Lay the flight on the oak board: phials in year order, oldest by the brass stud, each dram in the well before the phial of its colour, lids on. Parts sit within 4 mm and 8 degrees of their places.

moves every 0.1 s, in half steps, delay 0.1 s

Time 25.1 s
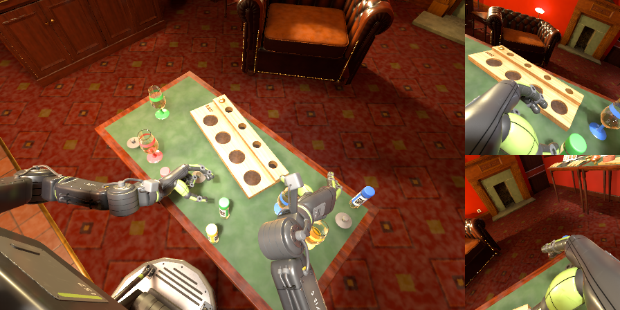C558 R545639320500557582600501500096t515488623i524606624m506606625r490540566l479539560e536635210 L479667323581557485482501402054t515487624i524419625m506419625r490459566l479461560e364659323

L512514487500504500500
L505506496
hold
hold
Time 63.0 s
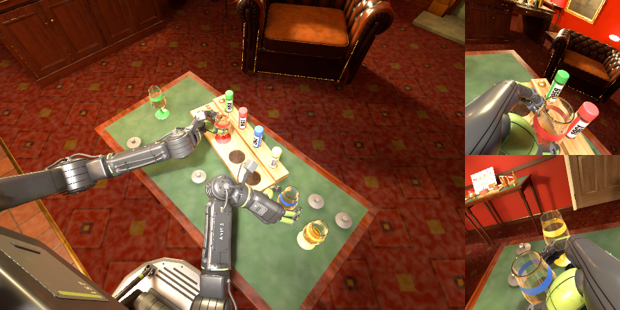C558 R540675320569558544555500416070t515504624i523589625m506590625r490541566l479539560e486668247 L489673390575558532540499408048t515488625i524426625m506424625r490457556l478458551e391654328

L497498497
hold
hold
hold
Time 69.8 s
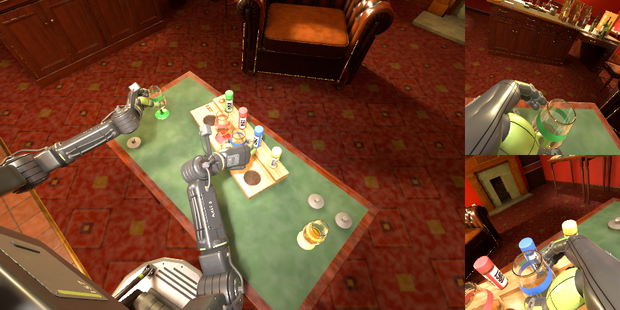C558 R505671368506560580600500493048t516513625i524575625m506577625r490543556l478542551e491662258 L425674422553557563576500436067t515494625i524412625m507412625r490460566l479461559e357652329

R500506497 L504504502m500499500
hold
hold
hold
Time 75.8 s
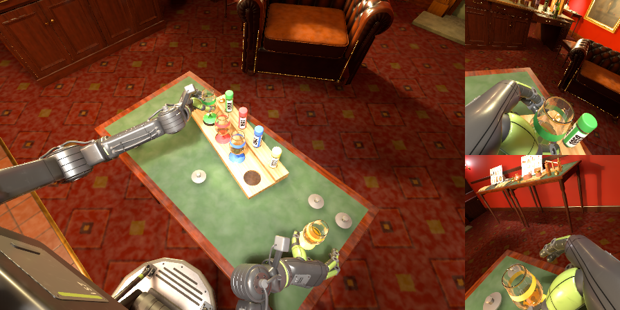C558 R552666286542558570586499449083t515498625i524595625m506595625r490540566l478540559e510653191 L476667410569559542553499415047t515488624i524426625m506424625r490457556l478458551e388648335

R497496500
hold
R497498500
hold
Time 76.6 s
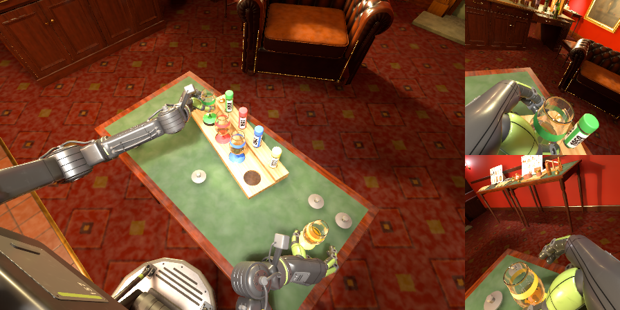C558 R552667288542558570586499449074t515501625i524590625m506591625r490540566l478540559e510654192 L476668411569559542553499415047t515488624i524426625m506424625r490457556l478458551e388648335

R514528531i500498500 L499510498
R511524525t500508500i500495500m500496499r500500498l501500499 L499516498t503481498m499510497
R507518517t500501500i500499500m500498500r500500501l501499500 L496516498
R505510512i500502500m500501500r500500501 L496512498
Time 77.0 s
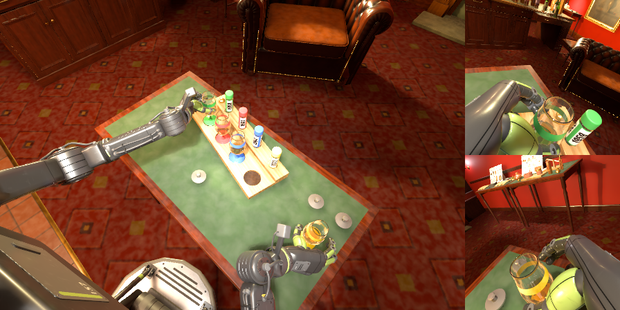C558 R555674294543558569585499448066t515506625i524586625m506588625r490540565l479540559e510657198 L476671411569559542553499415047t516488625i524426625m506424625r490457556l478458551e389649334

R502504506 L497504500
L499500498
hold
Lt500481497
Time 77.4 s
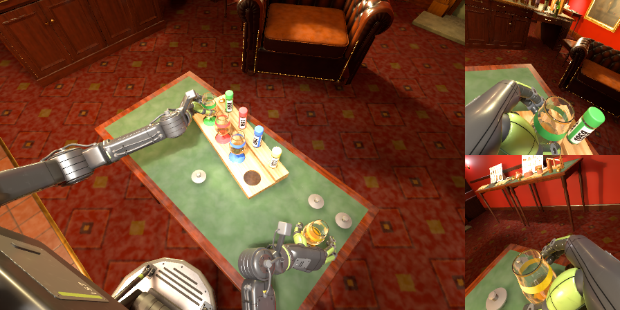C558 R556675295543558569585499448070t515505625i524589625m506590625r490540566l479539559e509658200 L476672411569559542553499415047t516488625i524426625m506425625r490457556l478458551e389650333

hold
Rt500503500i500494500m500495500 Lt500490499i500504499m500505499
Lt501500500i500500501m500501500
Rm500495500 Lt501502500i500498500m500498500
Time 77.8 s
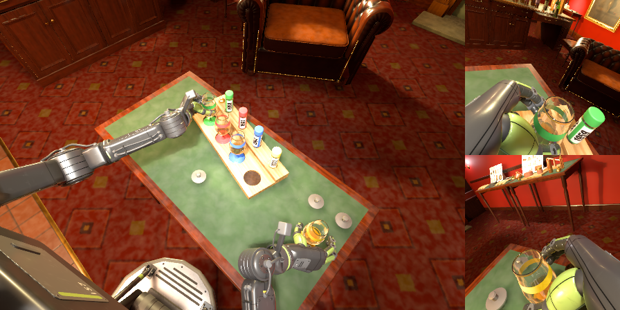C558 R556675295543558569585499448066t515506625i524586625m506587625r490540566l479539559e509658200 L476672411569559542553499415048t516488625i524426625m506424625r490457556l478458551e389650333

Rt500503500i500495500m500495500 L497498500t501504500i500496500m500496500
Rt500503500i500495500m500495500 Lt500509500i500486500m500488500r500501502l500501501
Rt500503500i500495500m500495500 Lt499510500i500485500m500486500r500504503l500501504
Rt500503500i500495500m500495500 Lt499505500m500490500r500501505l500501503
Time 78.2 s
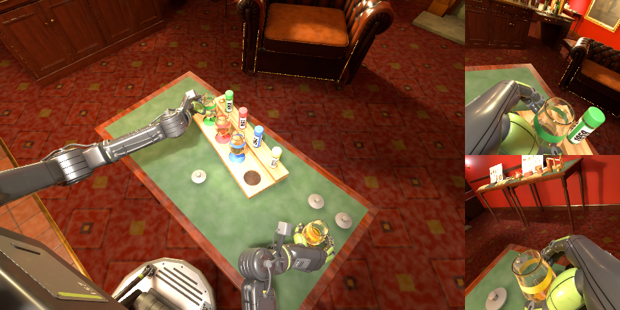C558 R556675295543558569585499448057t515509625i524580625m506581625r490540566l479539559e509658200 L476673411569559542553499415064t516495625i524417626m506416625r490457557l478459552e389650333

Rt500504500i500495500m500495500 Lt499500500r500501503l501501506
Ri500495500m500501500 Lr500499505
Rt500499500i500495500m500502500 Lm501500500r500501505
Rt500505499i500498499m500497499r500500499 Ll500500502
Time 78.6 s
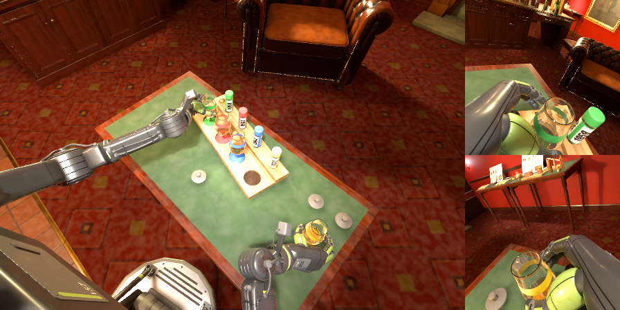C558 R556675295543558569585499448051t515511625i524576625m506579625r490540566l479539559e509658200 L476672411569559542553499415073t515497625i524410626m506409625r490459562l479460558e389650333

Rt501513498i499495499m500492498r500500497l500501498 Lr500500502
Rt501519498i499493499m500490498l501500497 Lr500500501
Rr500500497l501500497 Lr500500501
R497494500t501518498i499490499m500490499r500500497l501500497 L495494497
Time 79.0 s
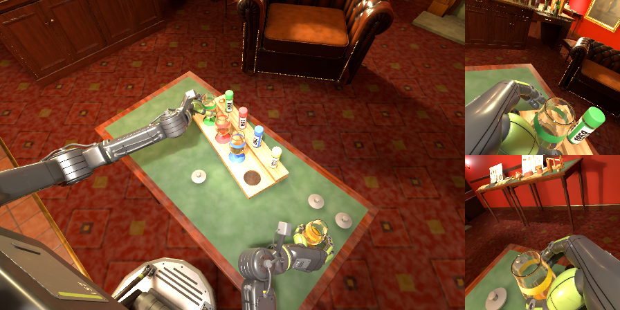C558 R556675295543558569585499448048t515513624i524575625m506577625r490540564l479539557e509658200 L476673411569559542553499415073t515497625i524410626m507410625r490460565l478460559e389650333

R497486500m500490498r500500497 L488488492
R499474498i499490498r500500497l500500498 L477476486
R497460497r500500497l500500498 L466462479500500500500e461500507
R497450497e518490505 L456454474
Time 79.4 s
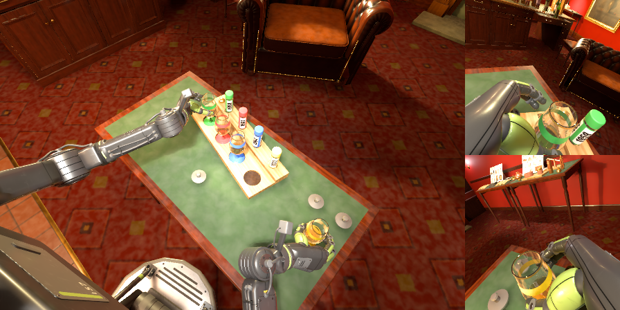C558 R556672295543558569585499448048t515513624i524574625m507576625r490540560l479539554e510658200 L473669409569559542553499415073t515497625i524410626m507410625r490460566l478460559e386650333

R497448500r500501497l500501498e519490510 L453452474
R498456501 L462460478
R500470500 L473472484
R499482498 L486484491
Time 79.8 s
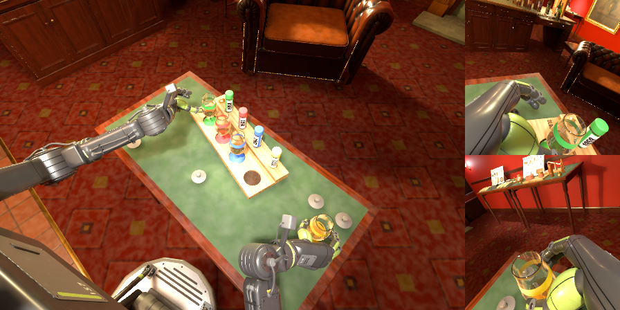C558 R556662295543558569585499448048t515513625i524574625m507576625r490541557l479540552e513656201 L464660403569559542553499415073t515497625i524410626m507410625r490460566l478460559e376650334

R499490498r499501499l500501499 L493492495
hold
hold
Rt502518498r500502499l500501500
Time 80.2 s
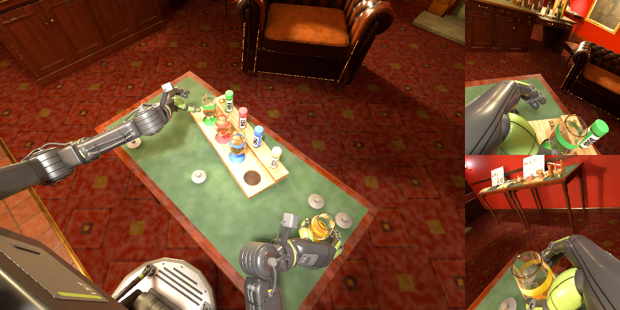C558 R556661295543558569585499448048t515513625i524574625m507576625r490541556l478541551e514656202 L463659403569559542553499415073t515497625i524410626m507410625r490460566l478460559e374650334

Lm500501500
Lt500503500i498495500m499513497
Lt500509500i495490500m498535482
Lt500513499i494488499m499541463
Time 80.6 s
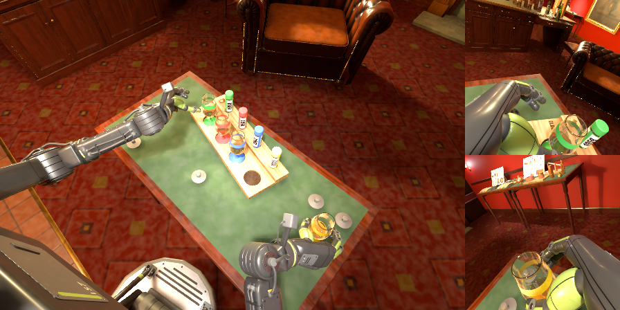C558 R556661295543558569585499448048t515513625i524574625m507576625r490543556l478542551e514656202 L463659403569559542553499415072t515499625i523407626m506418624r490460566l478460559e374650334

Lt500511498i494490498m501531454
hold
Lt500503499
Li499500500
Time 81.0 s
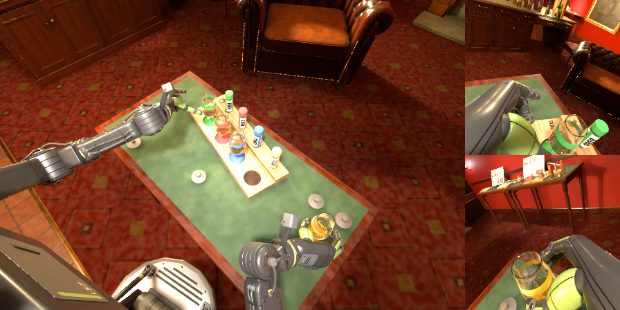C558 R556661295543558569585499448048t515513625i524574625m507576625r490543556l478542551e514656202 L463659403569559542553499415071t515511623i516394624m506456576r490460566l478460559e374650334

hold
R494498502t503519497m499491498 L493498498t500483502i499512502
R489498509502498499500 L485502495500498500500
R483496520500494500500 L470508487500494500500i500513501
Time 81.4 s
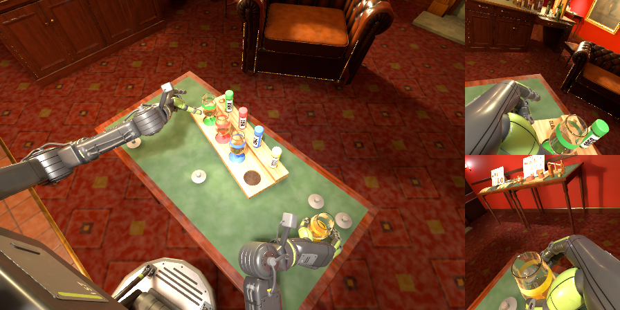C558 R556661296543558569585499448048t515513625i524574625m506576625r490543556l478542551e513656202 L462659403569559542553499415060t515504625i515401625m506457575r490460566l478460559e374650334

R474496534500490500500 L449514478500492500500t500491500i500511500
R461498550500484500500e500510537 L431520470502490499500t500490500i500510500
R449498563500480500500e500512545 L415526463502486499500t500489500i500510500e431516470
R444498570498478501500e497514554 L408530459502484499500t500490500i500511500e426512464
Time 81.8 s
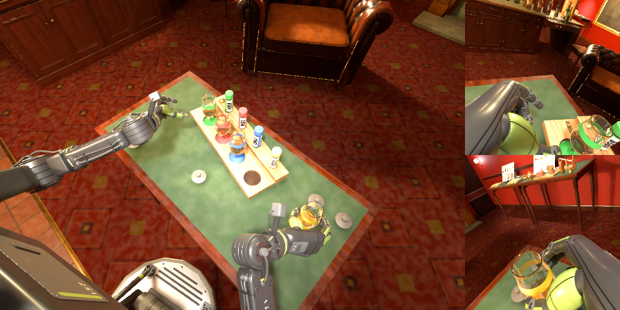C558 R549661305536558573590499456047t516513625i524574625m506576625r490543556l478542551e513658207 L451663397566559547558499419039t515489625i515415626m506457575r490460566l478460559e366653330

R443498574498478501500e492514558 L405530458502484499500t500497500i500506500e425508460
R443500574498478501500e491512556 L406530457500484500500t500497499i500505499m500500499r500500499e425504457
R443500577498476501500t500519498e491510556 L405532456500484500500i500504500r499500500e425500454
R444500576498476501500e491508556 L406532457502484499500t500497500i500503500r500500501e426494456
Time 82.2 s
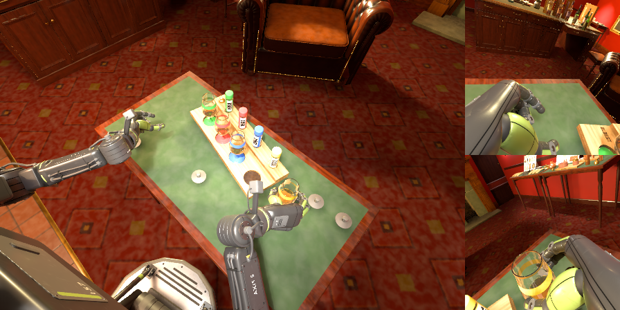C558 R536662321523560577596499471047t516513625i524574625m506576625r490543556l478542551e511661219 L430670388560558555568499426027t515483625i515424625m506457574r490460566l478460559e350655321

R444500573501478502500e491504556 L408530459502484499500t500497500i500504500r500500501e429488456
R447500570501478502500 L409530460501484502500t500489499i501511498m500500498r500500498l501500498e433482457
R452502564498480501500 L416530462501486502500t500499500i500500499m500500501r500500499l500501500e440480459
R460506554498484501500 L430528469500488500500i500497500e451480466
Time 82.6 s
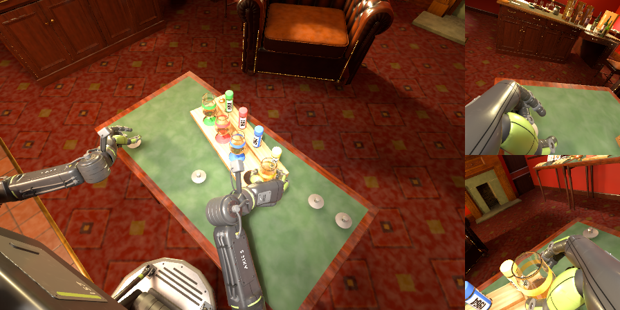C558 R524663338510560579599500488048t515513625i524574625m506576625r490543556l478542551e509662231 L410677380553558562576499435017t515476624i516432625m506457573r490460565l479460558e334653311

R468512542501486502500 L445528477500490500500r500500501e467490468
R480512526501490502500 L465524491502492499500e485502471
R489512512 L485520498500496500500e500512476
R498508501 L498510501e507512486
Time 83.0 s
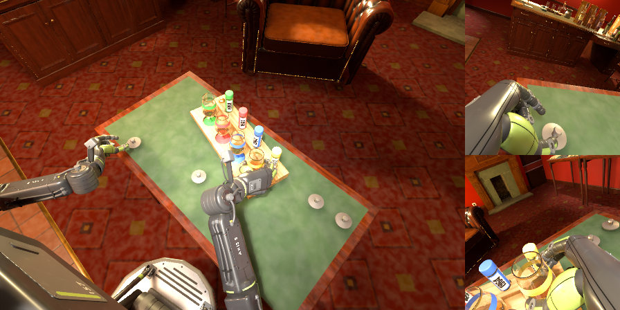C558 R518666346502561580600501496048t515513625i524574625m506576625r490543556l478542551e507662238 L400683376550557565580499440023t515480624i515427625m506457575r490460566l478461559e326650304

hold
hold
L499498498
hold
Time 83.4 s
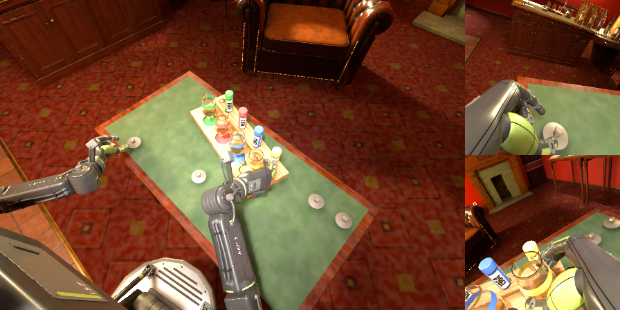C558 R518667346502560580600501497047t515513625i524574625m506576625r490543556l478542551e507662238 L400684377550557565580499440023t515480624i515427625m506457575r490460566l478461559e327652302

hold
hold
R502498496 L502496496
hold
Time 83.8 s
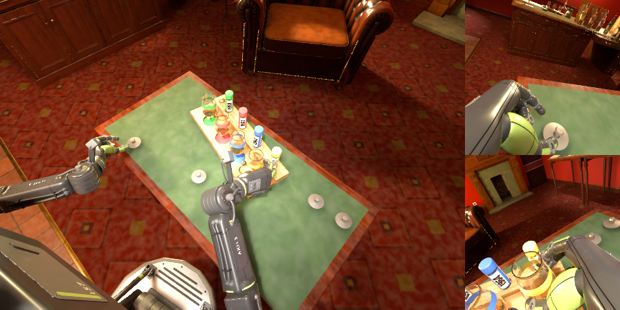C558 R518667346502560580600501496047t515513625i524574625m506576625r490543556l478542551e507662238 L400684377550558565580499440023t515480624i515427625m506457575r490460566l478461559e327652302

L503498497
hold
L500498497
L500498497t500495500i500504500
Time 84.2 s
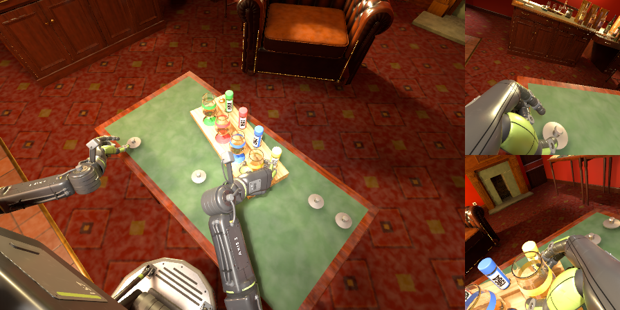C558 R518667346502560580600501496047t515513625i524574625m506576625r490543556l478542551e507662238 L400684377550558565580499440023t515480624i515427625m506457575r490460566l478461559e327652302

R500500497 L504502502
R502502499 L511510509
R502504499499500498500 L516518518t500497499
R500506497 L520524523t500492498i500507499m500500498r500500499l501499499
